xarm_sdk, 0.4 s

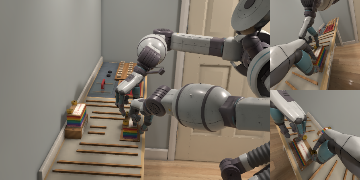R 695 139 80, -1 4 -100, 82 57 2, 8, tips 20 37 154, 25 76 155, 9 55 87. L 641 251 68, 13 -26 -96, -56 78 -29, 16, tips 22 -32 153, 23 -84 155, 9 -54 93. Base. Camera 616 1489 681, 3 -94 -35, -100 -5 4
right.set_servo_cartesian([695.0, 139.5, 79.8, 179.1, -2.0, 124.8])
right.set_gripper_position(60)
right.move_thumb(20.2, 37.0, 153.5)
right.move_index(25.3, 76.2, 154.9)
right.move_middle(8.7, 55.4, 86.8)
left.set_servo_cartesian([641.0, 250.6, 67.9, -163.4, -2.4, -144.9])
left.set_gripper_position(118)
left.move_thumb(21.6, -32.1, 152.9)
left.move_index(22.7, -83.8, 154.6)
left.move_middle(8.6, -54.1, 93.3)
base.move(0.0, 0.0, 0.0)

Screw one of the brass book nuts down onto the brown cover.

right.set_servo_cartesian([694.9, 139.5, 79.8, 179.2, -2.0, 124.8])
right.set_gripper_position(108)
right.move_thumb(23.1, 32.7, 153.2)
right.move_index(24.1, 81.6, 154.6)
right.move_middle(8.7, 55.3, 86.9)
left.set_servo_cartesian([640.9, 251.2, 64.8, -163.9, -2.4, -144.9])
left.set_gripper_position(113)
left.move_thumb(21.7, -31.9, 153.0)
left.move_index(22.7, -82.1, 154.8)
left.move_middle(7.9, -54.0, 92.7)
